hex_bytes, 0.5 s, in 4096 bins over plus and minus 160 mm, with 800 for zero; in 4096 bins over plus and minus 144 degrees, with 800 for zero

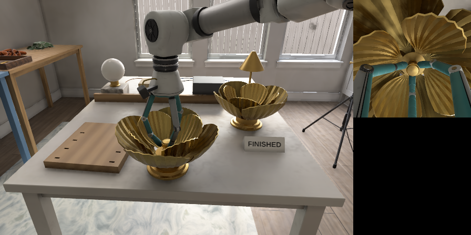R -27 338 549, 0 100 0, -42 -1 91, 24, tips 0 -17 199, 16 10 199, -16 9 199. Base. Camera 418, 0 43 90, 100 1 0

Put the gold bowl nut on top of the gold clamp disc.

7FB8148137FF8008ABF278008158007D97E77F38217F67F8800800800
